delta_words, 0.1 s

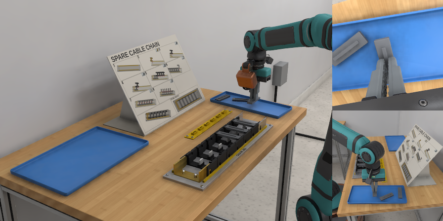R 338 608 1660, 0 100 0, 82 0 -58, 5. Camera 1504, -1 37 93, 100 2 0

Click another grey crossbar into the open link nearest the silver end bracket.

R left 18 up 29 near 42 cw 9 close 5
